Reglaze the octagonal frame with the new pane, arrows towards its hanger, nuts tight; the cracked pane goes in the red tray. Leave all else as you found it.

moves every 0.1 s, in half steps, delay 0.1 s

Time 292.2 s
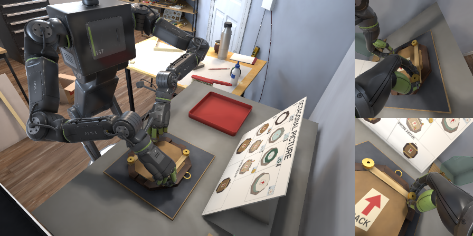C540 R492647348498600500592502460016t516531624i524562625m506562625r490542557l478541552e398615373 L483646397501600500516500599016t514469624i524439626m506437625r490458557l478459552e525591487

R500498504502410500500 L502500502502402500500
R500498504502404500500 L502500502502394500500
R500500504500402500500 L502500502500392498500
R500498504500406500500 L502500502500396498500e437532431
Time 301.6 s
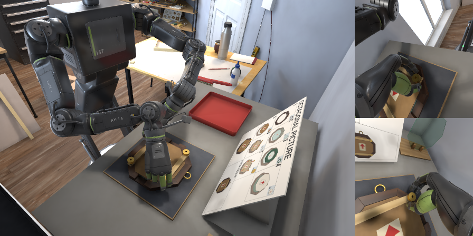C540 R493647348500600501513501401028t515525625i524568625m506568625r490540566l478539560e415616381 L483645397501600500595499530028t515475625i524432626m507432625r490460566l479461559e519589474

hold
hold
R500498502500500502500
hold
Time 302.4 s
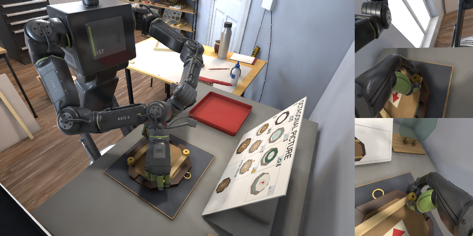C540 R493647348499600501504501400022t515528625i524565625m506565626r490540566l478539560e417615383 L483645397500600501598500520020t515471625i524436626m507435625r490460566l479461559e517589471

Ri500495500m500495500 Lt500494498i499504499m499503499r500500499
Rt500505499i499498499m500498499 Lt501487496i499507498m499506498r500500497l500500498
Rt501513498i499497499m500497498r500500498l501500498 Lt501483494i499510497m500509497
Rt502519495i499494497m500495496r500500497 Lt501489497i499507498m500506498r500500497l501500497
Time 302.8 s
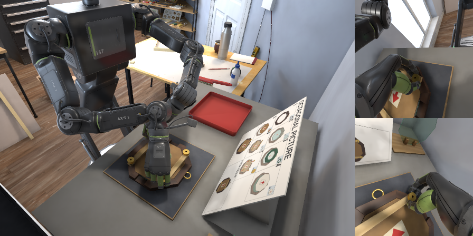C540 R493647348499600500504501400019t515528624i524562625m506562626r490540566l478539560e417615383 L483645397500600501598500520017t515469624i524437626m506437625r490460564l479461558e517589471

R498496504500486500500t502519494i499492497m500493496l501500497 L498498502500484500500m500505498r500500497
R498498502500460500500i498491497m500491496r500500497l501500497 L498500502500456500500t501489497l501499497
R496498502500438500500t502517495m500491497r500500497e447502468 L498500504498434498500t501488496r500500497
R498496502500428498500l500500498 L500498504498424498500
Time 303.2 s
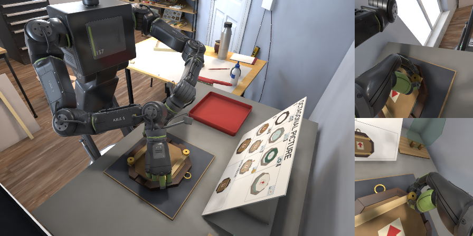C540 R492647348498600501523501403016t516531624i524563625m506562625r491540562l479539556e414616381 L483646397501600501592499540016t515469624i524438626m506437625r490460561l479460555e520590475

R498496502500426498500r500500497l500500498 L500498502500420500500t502486496i499508498m500506498r500499497l500500498
R498498502500426498500 L500498502500418502500t503485495i498509497m500507497l500500498e518498538
R498498502500428500500t500517495r499500497l500501498 L500498504498420502500t502484495r500499497
R500498504500428500500 L500500504500424500500l500499498
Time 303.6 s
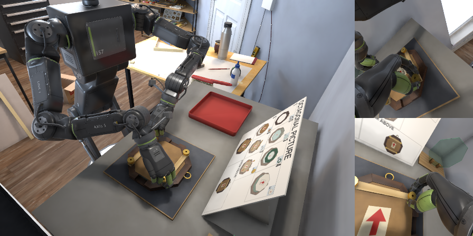C540 R492647348499600500570501429016t517531624i524563625m506562625r491540559l479539554e402615374 L483646397501600500554499584016t515468624i524438626m506437625r490459558l479460553e525589485

R500498504502426500500 L500500504500420500500r500499498
R498498504502420500500t499516495i499489497r500501498l500501498 L500498502500412500500t503485495
R498498504502418498500e497464475 L500498502500408500500
R498498504502412498500 L500498502500404500500r499498499l500499500
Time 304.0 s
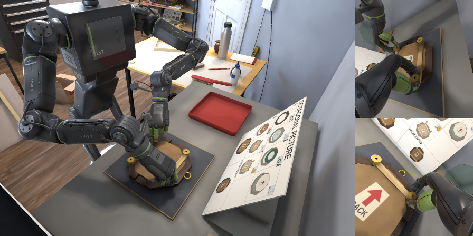C540 R492647348498600500597502478016t516532624i524563625m506562625r490541557l478541552e397610370 L483646397501600500496500600016t514468624i524438626m506437625r490458556l478459551e525592486

R498498504500408500500i498490497r500502499l500501499 L502498502500400498500
R500498504500404500500 L502498502500396498500
R500498504502404500500 L502498502500396498500
R500498504500412500500 L502496500500404500500
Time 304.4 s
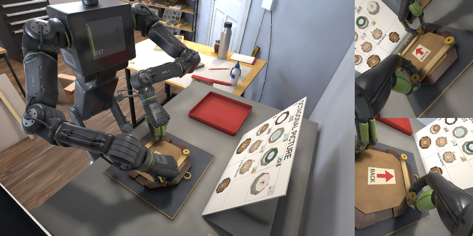C540 R492647348498600500590501544016t515531624i524563626m506562625r490542556l478542551e403603367 L483645397500600500429501571016t515469624i524438626m506438625r490457555l478458551e515601477

R500498504500430498500 L500496502500422500500
R500498504500452500500 L500496502500448498500e460506461
R500496504500476500500 L500496502500474498500
R499496506498492500500
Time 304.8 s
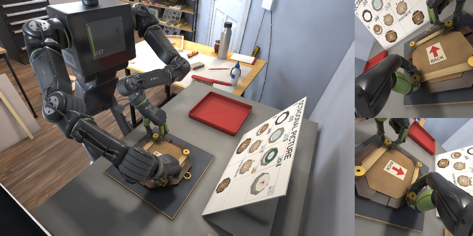C540 R492647348499600501561500579016t515531624i524562625m506562625r490543556l478542551e420593370 L483645397501600499404501529016t515469624i524438625m506438625r490457556l478458551e503607467

hold
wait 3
R498498504 L500494502
hold
hold
